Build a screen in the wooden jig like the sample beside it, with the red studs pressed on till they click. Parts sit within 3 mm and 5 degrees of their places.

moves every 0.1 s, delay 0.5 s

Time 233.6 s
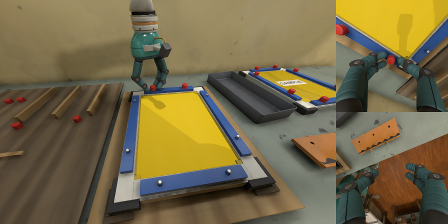C541 R623511262500600499598500481060t500461645i512538646m488538646e638439190 L493544331501600501422501437024t500521645i512481646m488480646e426481296 E512541

L509500507
L504502504
L500504501
L499506500
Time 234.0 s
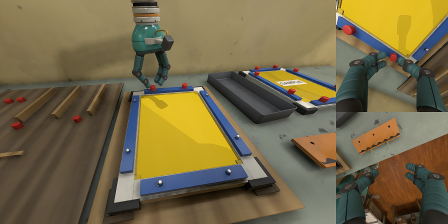C541 R623511262500600499598500481060t500461645i512538646m488538646e638439190 L495540333501600501422501437024t500521645i512480646m488480646e428479297 E512541

L499509499
L498513499t500501501
L498516499
L498519499
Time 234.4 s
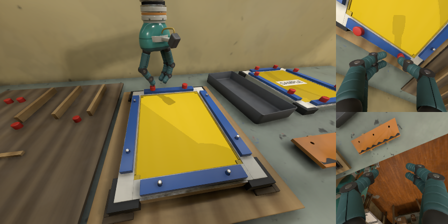C541 R623511262500600499598500481060t500461645i512538646m488538646e638439190 L497540335500600500422500438024t500521645i512480646m488480646e433479298 E512541

L498519499t500503503
L499519500t500504503
Lt500505504
Lt500506505
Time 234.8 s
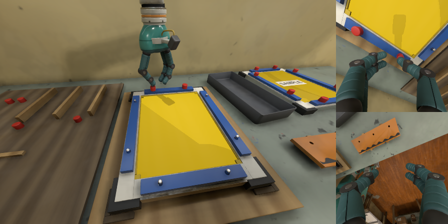C541 R623511262500600499598500481060t500461645i512538646m488538646e638439190 L497541335500600500422500438022t500519644i512480646m488480646e433480298 E512541

Lt500507505
L499515500
L499508500t500508505
L496502500501499499500
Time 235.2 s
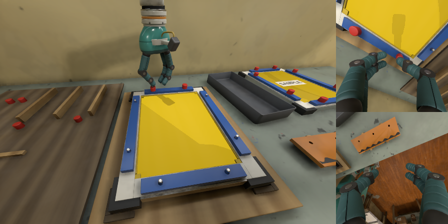C540 R623512262500600499598500481060t500461645i512538646m488538646e638439191 L497542335499600499422499438021t500518643i512480646m488480646e434480298 E512541

L491496499501498499500t500509504
L477494499501495499500t500509504
L460495498501491498500t500504501e460494492
L445498498501487499500t500497498e450493486
L437501497500486499500t500495497e447495481
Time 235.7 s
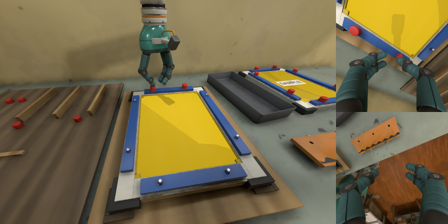C541 R623512262500600499598500481060t500461645i512538646m488538646e638439191 L497541335499600499422498438021t500519645i512480646m488480646e434479298 E512541

L435501498500485499500e448494477
L433502497500485500500e451493475
L433501497500485500500t500499499e454490473
L434501497499485500500
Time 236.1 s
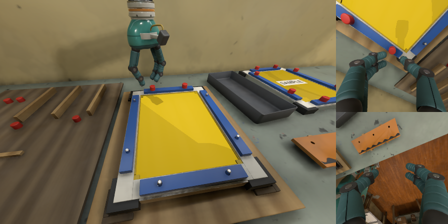C541 R623511262500600500598500481060t500461645i512538646m488538646e638439190 L488538334500600500427500432030t500527649i512480646m488480646e424478296 E512541

L433501497499485500500
L433501498500484500500
L433501497500484500500
L434501497500485501500
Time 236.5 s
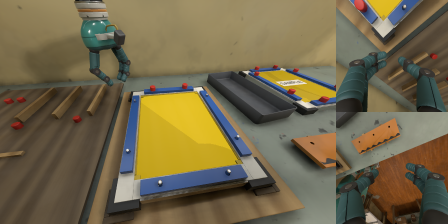C541 R623511262500600500598500481060t500461645i512538646m488538646e638439190 L460539333500600501443501418025t500522646i512480646m488480646e401475287 E512541

L434501497500485501500
L434501498500485500500
L435503498500485500500
L437507498500486500500e491491485
